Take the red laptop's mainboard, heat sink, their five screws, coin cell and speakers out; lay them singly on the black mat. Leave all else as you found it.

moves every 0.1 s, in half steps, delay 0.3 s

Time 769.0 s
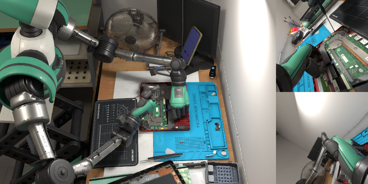C543 R489759535491466594599487505000t554600577i523546556m505545553r488542547l471540543e421753430 L519809541500600501505499600001t518465606i518441608m507457574r490460565l479461559e449762599

R491504493500458502500
R491504493500456500500
R491504491500456500500
R491504491500458500500
R493504491500458502500
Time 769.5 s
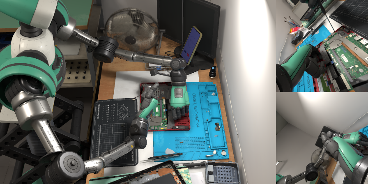C543 R485759533456466583590487542000t554600577i523547556m505545553r488542547l471540543e432746431 L519809541500600501505499600001t518465606i518441608m507457574r490460565l479461559e449762599

R495504490502458502500
R495504488502456500500
R495504488502456500500
R495504488500458500500 Li499496503
R497504488500458500500
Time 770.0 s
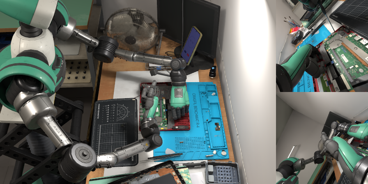C543 R482759530431466565571487569000t554600577i523547556m505545553r488542547l471540543e439744436 L519809541500600501505499600001t518465606i518441608m507457574r490460565l479461559e449762599

R499504488500456502500
R499504488502456502500
R499504490502462502500
R499504492500472500500
R501504494500482502500
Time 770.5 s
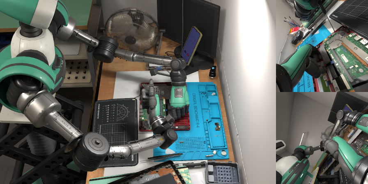C543 R479759525412467533539487591000t554600577i523547556m505545553r488542547l471540544e450744449 L519809541500600501505499600001t518465606i518441608m507457574r490460565l479461559e449762599

hold
hold
hold
R502494500
R502488502
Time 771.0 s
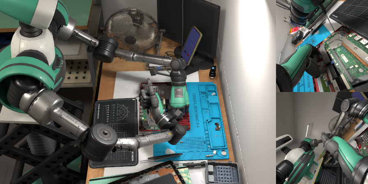C543 R479759523407467517523487597000t554600577i523547556m505545553r488542547l471540544e454745454 L519809541500600501505499600001t518465606i518441608m507457574r490460565l479461559e449762599

R502488504502508502500
R501494506500520500500
R503498510500538500500
R505500514500552502500
R508502519500568502500
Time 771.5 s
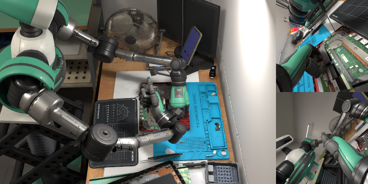C543 R479757524408466520526487596000t554600577i523546556m505545553r488542547l471540543e452744451 L519809541500600501505499600001t518465606i518441608m507457574r490460565l479461559e449762599

R512500523500582502500
R516498520498590502500
R520498518500592502500
R524498516500592502500
R525500514500590502500e422540480
